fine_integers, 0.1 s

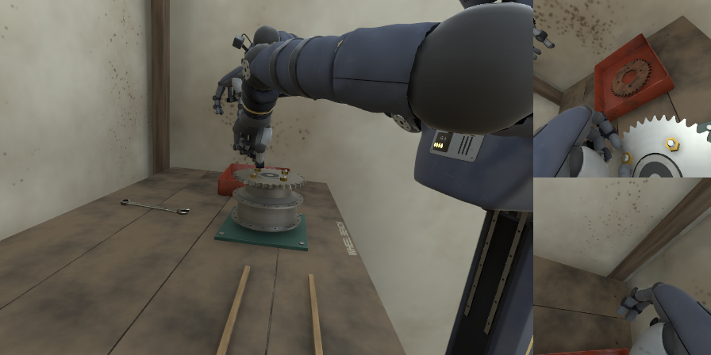R 595 -337 241, 0 0 -100, 80 -60 0, 61, tips 15 9 124, 24 84 125, 6 85 125, -10 40 66, -21 39 59. L 521 -72 124, 0 0 -100, -5 100 0, 10, tips 18 -30 106, 18 -65 108, 6 -43 74, -10 -40 64, -22 -39 59. Base. Camera 572 515 246, -12 -96 -23, -99 11 8
59504,-33676,24087,-28100,-14015,-11,6069,1502,888,12429,2373,8449,12534,605,8464,12507,-959,3989,6558,-2116,3874,5929,52109,-7233,12363,845,-31371,6,963,1777,-2952,10635,1756,-6481,10767,599,-4349,7350,-1004,-4005,6412,-2152,-3900,5852,0,0,0

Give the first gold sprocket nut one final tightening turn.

59472,-33655,24110,-28104,-14016,-13,6038,1498,854,12430,2324,8480,12536,609,8480,12510,-962,3996,6552,-2080,3873,6001,52192,-6610,13846,3032,-31234,8,983,1825,-2953,10635,1754,-6447,10751,574,-4389,7339,-1004,-4005,6612,-2125,-3900,5868,-14,0,2
